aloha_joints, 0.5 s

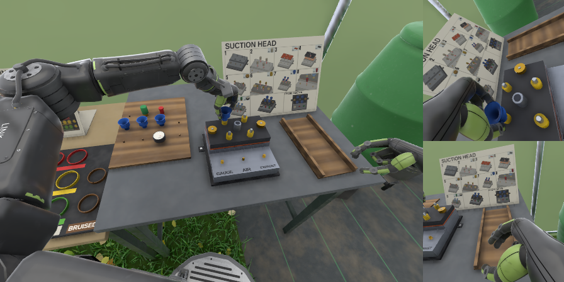R joints 2 62 12 98 -76 66 -170, 444 -351 105, -4 72 -70, 100 8 2, 37, tips 15 21 124, 23 73 125, 7 73 125, -10 40 66, -21 39 59. L joints 95 33 -93 93 78 -54 25, 555 47 133, 3 -1 -100, -76 64 -3, 18, tips 15 -23 125, 15 -65 125, 7 -45 63, -10 -43 56, -22 -42 51. Torso joints 364. Base. Head 10 49. Camera 97 13 510, 65 12 -75, 18 -98 0
[1.655, 0.573, -1.614, 1.630, 1.360, -0.945, 0.443, 0.18, 0.015, -0.023, 0.125, 0.015, -0.065, 0.125, 0.007, -0.045, 0.063, -0.010, -0.043, 0.056, -0.022, -0.042, 0.051, 0.039, 1.073, 0.204, 1.716, -1.330, 1.150, -2.971, 0.38, 0.015, 0.021, 0.124, 0.023, 0.073, 0.125, 0.007, 0.073, 0.125, -0.010, 0.040, 0.066, -0.021, 0.039, 0.059, 0.364, 0.000, 0.000, 0.000, 0.180, 0.853]

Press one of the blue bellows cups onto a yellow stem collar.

[1.653, 0.572, -1.616, 1.627, 1.358, -0.943, 0.443, 0.35, 0.016, -0.011, 0.124, 0.015, -0.078, 0.125, 0.007, -0.043, 0.070, -0.010, -0.042, 0.061, -0.022, -0.040, 0.055, 0.036, 1.074, 0.207, 1.719, -1.330, 1.150, -2.970, 0.39, 0.015, 0.021, 0.124, 0.023, 0.073, 0.125, 0.007, 0.073, 0.125, -0.010, 0.040, 0.066, -0.022, 0.039, 0.059, 0.364, 0.000, 0.000, 0.000, 0.180, 0.853]
